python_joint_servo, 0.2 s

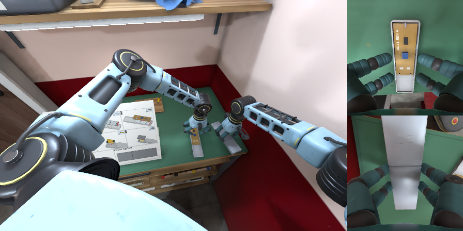R joints 83 2 -108 54 95 -71 -90, 545 -11 62, 0 0 -100, -79 61 0, 42, tips 19 -29 130, 19 29 131, -19 29 131, -19 -29 131. L joints 94 24 -127 84 -82 56 1, 498 133 40, 0 0 -100, 57 -82 0, 35, tips 19 25 110, 19 -26 110, -19 -26 110, -19 26 110. Torso joints 738. Base. Head 31 50. Camera 121 41 633, 54 33 -77, 52 -85 0
right.servo_j([1.443, 0.036, -1.892, 0.935, 1.657, -1.233, -1.576])
right.gripper.move(0.042)
right.move_thumb(0.019, -0.029, 0.130)
right.move_index(0.019, 0.029, 0.131)
right.move_middle(-0.019, 0.029, 0.131)
right.move_ring(-0.019, -0.029, 0.131)
left.servo_j([1.648, 0.422, -2.212, 1.474, -1.425, 0.973, 0.026])
left.gripper.move(0.035)
left.move_thumb(0.019, 0.025, 0.110)
left.move_index(0.019, -0.026, 0.110)
left.move_middle(-0.019, -0.026, 0.110)
left.move_ring(-0.019, 0.026, 0.110)
torso.move(0.738)
base.move(0.000, 0.000, 0.000)
head.move(0.548, 0.881)

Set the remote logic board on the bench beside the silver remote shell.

right.servo_j([1.443, 0.035, -1.892, 0.935, 1.658, -1.234, -1.576])
right.gripper.move(0.027)
right.move_thumb(0.019, -0.001, 0.120)
right.move_index(0.019, -0.015, 0.107)
right.move_middle(-0.019, -0.015, 0.107)
right.move_ring(-0.019, 0.015, 0.108)
left.servo_j([1.630, 0.411, -2.221, 1.478, -1.443, 0.955, 0.050])
left.gripper.move(0.016)
left.move_thumb(0.019, 0.017, 0.109)
left.move_index(0.019, -0.016, 0.109)
left.move_middle(-0.019, -0.016, 0.109)
left.move_ring(-0.019, 0.016, 0.109)
